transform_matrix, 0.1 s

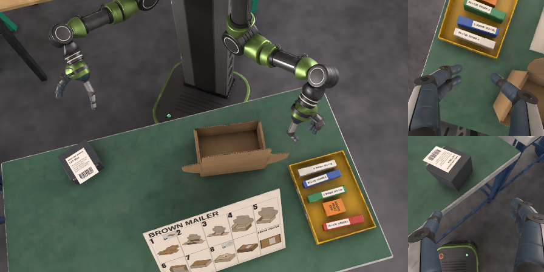R 462 -280 934, 64 0 -76, 1 -100 1, 126, tips 0 -72 146, 12 71 147, -12 71 147. L 309 536 943, 22 26 -94, 77 -64 0, 50, tips 0 34 145, 12 -33 147, -12 -33 146. Base. Camera 882 444 2210, -33 -17 -93, -36 93 -4
right matrix: 0.765 0.007 0.644 0.462 0.009 -1.000 0.001 -0.280 0.644 0.005 -0.765 0.934; gripper: 0.126; thumb: 0.000 -0.072 0.146; index: 0.012 0.071 0.147; middle: -0.012 0.071 0.147
left matrix: 0.598 0.770 0.222 0.309 0.724 -0.638 0.263 0.536 0.344 0.003 -0.939 0.943; gripper: 0.050; thumb: 0.000 0.034 0.145; index: 0.012 -0.033 0.147; middle: -0.012 -0.033 0.146
base: 0.000 0.000 0.000

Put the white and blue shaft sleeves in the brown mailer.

right thumb: 0.000 -0.073 0.146; index: 0.012 0.070 0.147
left matrix: 0.552 0.807 0.207 0.312 0.763 -0.590 0.264 0.541 0.335 0.012 -0.942 0.941; gripper: 0.055; thumb: 0.000 0.037 0.145; index: 0.012 -0.037 0.147; middle: -0.012 -0.037 0.146
